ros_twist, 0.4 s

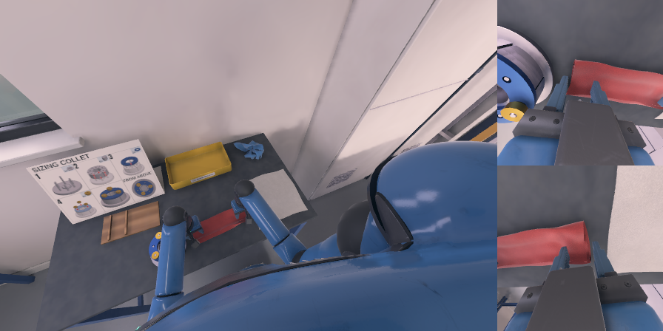R 396 -120 29, 0 7 -100, 5 -100 -7, 46. L 390 104 30, 1 -7 -100, 7 -100 7, 45. Base. Camera 97 -28 848, 54 -22 -81, -38 -92 0

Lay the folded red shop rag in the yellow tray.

right_twist: {linear: {x: 0.001, y: 0.001, z: -0.027}, angular: {x: 0.00, y: 0.00, z: 0.00}}
right_gripper: {position: 0.046}
left_twist: {linear: {x: -0.001, y: -0.002, z: -0.029}, angular: {x: -0.01, y: -0.01, z: -0.01}}
left_gripper: {position: 0.045}
cmd_vel: {linear: {x: 0.000, y: 0.000}, angular: {z: 0.000}}
